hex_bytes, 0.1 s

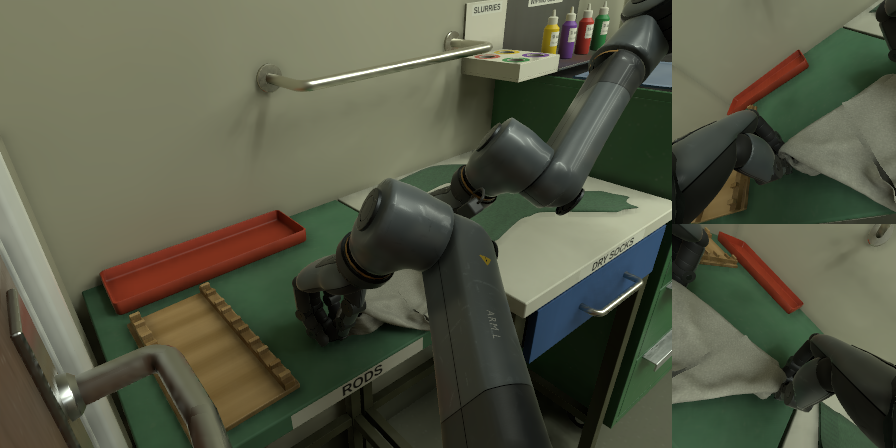R 114 407 614, -1 100 3, -75 -2 67, 0, tips 15 36 124, 24 51 125, 6 49 125, -13 47 121. L -24 407 469, -1 100 0, 76 1 -64, 0, tips 14 -40 124, 24 -52 125, 6 -46 124, -13 -47 121. Camera 425, -3 48 88, 100 7 0

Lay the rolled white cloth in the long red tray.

8078017E2800800800FFF8008008008008008008008008008008008008027FB7EC800800800FF1800800800800800800800800800800800800
